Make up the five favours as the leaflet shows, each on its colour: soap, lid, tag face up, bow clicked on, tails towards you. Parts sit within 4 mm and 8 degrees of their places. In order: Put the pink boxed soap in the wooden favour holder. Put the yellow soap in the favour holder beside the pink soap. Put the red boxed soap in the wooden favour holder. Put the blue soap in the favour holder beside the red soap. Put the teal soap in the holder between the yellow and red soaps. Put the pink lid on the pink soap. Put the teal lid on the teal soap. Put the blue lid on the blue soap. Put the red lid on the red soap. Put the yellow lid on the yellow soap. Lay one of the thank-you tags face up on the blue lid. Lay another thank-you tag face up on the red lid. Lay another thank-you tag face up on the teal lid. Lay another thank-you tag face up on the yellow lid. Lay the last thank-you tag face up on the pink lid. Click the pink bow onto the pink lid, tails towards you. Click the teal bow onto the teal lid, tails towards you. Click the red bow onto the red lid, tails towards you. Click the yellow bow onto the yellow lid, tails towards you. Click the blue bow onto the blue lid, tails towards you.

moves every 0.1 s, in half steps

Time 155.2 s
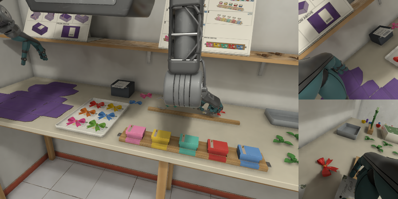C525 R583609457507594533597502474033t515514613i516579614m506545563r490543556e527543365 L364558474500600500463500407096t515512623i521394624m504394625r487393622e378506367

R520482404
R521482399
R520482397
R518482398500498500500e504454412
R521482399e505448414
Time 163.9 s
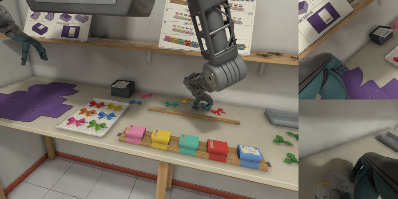C525 R581620486494597522599502517021t517521606i517572607m506543573r490540565e561536388 L365558474500600500463500407096t515512623i521394624m504394625r487393622e378506367

Rt500506499i501492498m500500497r500500497
Rt500507499m500500497r500500497
Rt500506499m500500497
Rm500500497r500500497
R496508498
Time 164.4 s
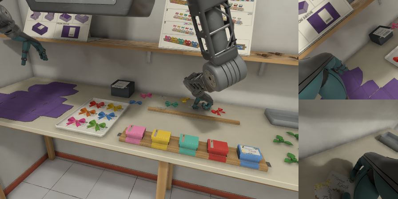C525 R581620486494597522599502517021t517521606i517572607m506543568r490540560e561536388 L365558474500600500464500407096t515512623i521394624m504394625r487393622e378506367

R496504498m500500497r500501497
R496498498
R497488495m500500497r500501498
R498474489500498500500t500505498i501494498m500500497r500501498
R499468477500492500500t499503499i500497499m500501498
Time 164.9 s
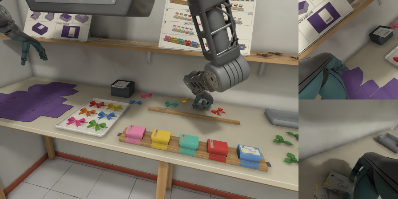C525 R580616485494597522598502518021t517521607i517572607m506543564r490542557e562536385 L364558474500600500464500407096t515512623i521394624m504394625r487393622e378506367

R499474453500484500500m500501500r500501500
R498480430500476500500r500500501e545468422
R496482412500470500500r500500502e554452409
R496482401500466500500t500503499m500500501e558438404
R496482396498466501500t501504499i501495499e558424409
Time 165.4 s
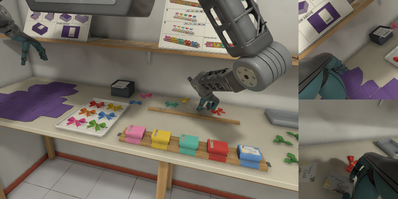C525 R579611463489597520591502542022t516521607i517572607m506544565r490542558e573526364 L364558474500600500463500407096t515512623i521394624m504394625r487393622e378506367

R496482396498464501500t501505498m500500499r500500499e557414419
R496480396500464500500t500506498i501494498r500501498e555404430
R496480396500464500500i501493498
R495482394499464503500t500507498
R496484396499464503500m500501499
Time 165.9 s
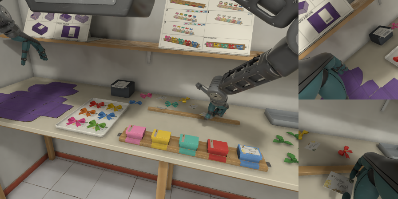C525 R578605435483597515572502569021t517522606i517572608m506544564r490543556e587500347 L364558474500600500463500407096t515512623i521394624m504394625r487393622e378506367

R496488396500464500500
R495492394500464500500i501492497e534408497
R494494393498464501500e542408525
R496494396498464501500e545418552
R495496402500464500500e537438559
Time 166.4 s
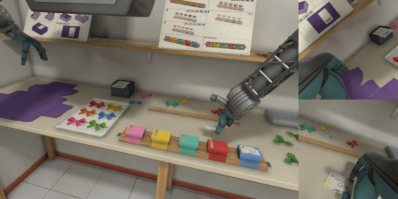C525 R576603407479598508545502589022t517521607i517572608m506545563r490543556e597476349 L364558474500600500464500407096t515512623i521394624m504394625r487393622e378506367

R494498409501468502500e524458546
R494498423499474503500e514476526
R496500438498480501500t500506498i501493497e508486509
R498502459500486500500t500504499i501495498e503494501
R500502474500490500500t500502499i501496498m500499501e502498499
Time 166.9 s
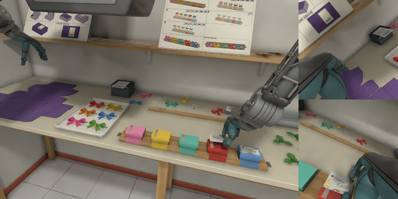C525 R575603390478597504527502596022t517521607i517572608m506545563r490543556e601469356 L364558474500600500464500407096t515512623i521394624m504394625r487393622e378506367

R500500488m500499502r500499501
Rr500499502
Rm500500502
hold
hold
R500502500500502500500
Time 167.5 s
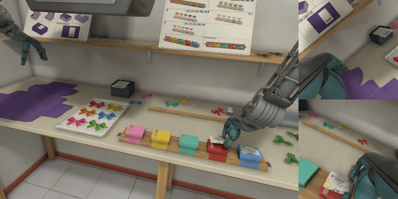C525 R575603389478597503526503597022t517521607i517572607m506545565r490542558e601469356 L364558474500600500464500407096t515512623i521394624m504394625r487393622e378506367

hold
R498502501
hold
hold
R502504499500506496500
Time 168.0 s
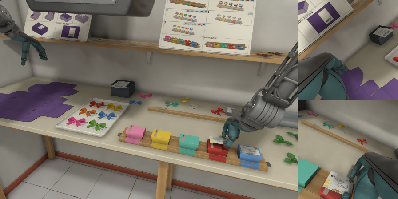C525 R575603389478597504526503596022t517521607i517572607m506545565r490542558e601470355 L364558474500600500464500407096t515512623i521394624m504394625r487393622e378506367

R503506498498510494500
R501508497498506497500
R500510500
R500510500
R499508498
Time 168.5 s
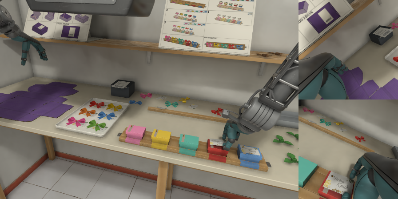C525 R575605389480598503531503595022t517521607i517572607m506545565r490542558e599472353 L364558474500600500463500407096t515512623i521394624m504394625r487393622e378506367

hold
hold
hold
R501500502
hold
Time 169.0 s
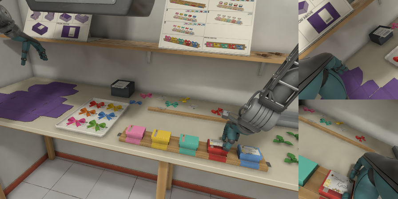C525 R575606389480598503531503595022t517521607i517572607m506545565r490542558e599472352 L364558474500600500463500407096t515512623i521394624m504394625r487393622e378506367

R503500501
hold
R502502499
R500504500
R500506500
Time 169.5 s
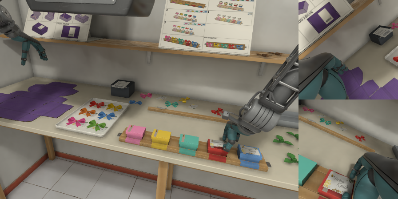C525 R576606389480598503531503595022t517521607i517572607m506545565r490542558e599473352 L364558474500600500463500407096t515512623i521394624m504394625r487393622e378506367

hold
R500502500
hold
hold
hold
R500502500
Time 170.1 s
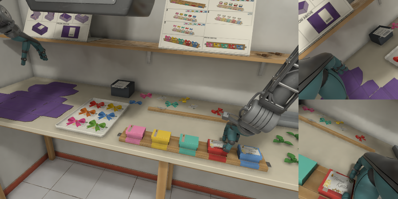C525 R576607389480598503531503595022t517521607i517572607m506545565r490542558e599473351 L364558474500600500463500407096t515512623i521394624m504394625r487393622e378506367

R500504500
R500504500
R500504500i500497499
Rt500501500i500499500
Rt500499500i500501500
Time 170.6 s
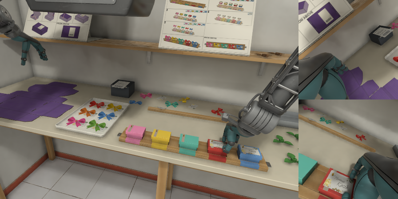C525 R576608389480598503531503595022t517521607i517572607m506545565r490542558e598474350 L364558474500600500463500407096t515512623i521394624m504394625r487393622e378506367

Rt499496500i500503500
Rt498495501i500506500
Rt499495500i499505500m500499504r500499503
Rm500500506r500499505
Rt499499500m500499507r500498506
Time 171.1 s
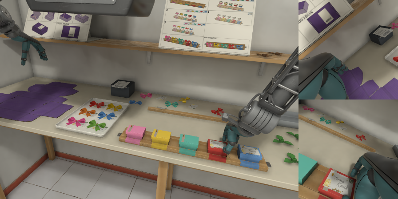C525 R576608389480598503531503595029t516516607i516577607m506544569r490541561e598474351 L364558474500600500463500407096t515512623i521394624m504394625r487393622e378506367

Rt500499500r500499505
Rt499500500m500500503
R499498503500502500500m500500502r500500502
R499490513500508500500t500503500i500497500m500500501r500500501
R498482527500514500500t501500500i500499500
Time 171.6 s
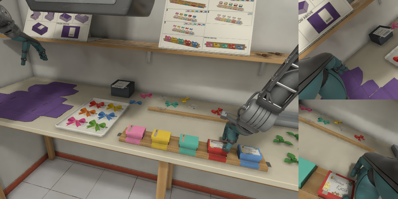C525 R576606390480598504534503594028t515517607i516576607m506544574r490540566e598474351 L364558474500600500463500407096t515512623i521394624m504394625r487393622e378506367

R497486544501524502500t501501500
R497494559501532502500i500501500
R494500565502536503500
R494502570502538503500e488532484
R494502570501538502500
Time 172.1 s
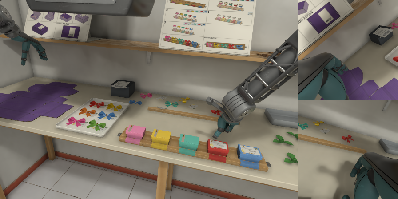C525 R575605407481597511561503579028t516517607i516577607m506543574r490540566e597478349 L364558474500600500463500407096t515512623i521394624m504394625r487393622e378506367

R494500570503538501500
R494502565504538502500
R495502567504538502500
R496500569503538501500
R493500568503538501500
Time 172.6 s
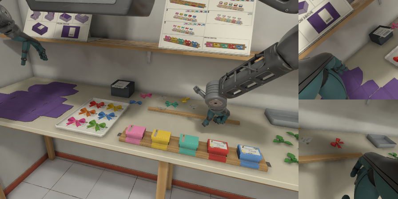C525 R574606424484597519583503556028t516517607i516577607m506543574r490540566e590493346 L364558474500600500464500407096t515512623i521394624m504394625r487393622e378506367

R493502568503538501500
R493504568503538501500
R496504569503538501500
R496504569503538501500e455578531
R496506569504538500500e452576540
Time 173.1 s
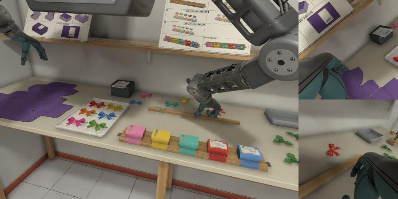C525 R573607442491596526597503524028t516517607i516577607m506543574r490540566e579514350 L364558474500600500464500407096t515512623i521394624m504394625r487393622e378506367

R493506568504538500500e447576548
R493508568503538501500e443572555
R493510568503538501500e441568564
R494510570503538498500e441560571
R494510570503538498500e443552579
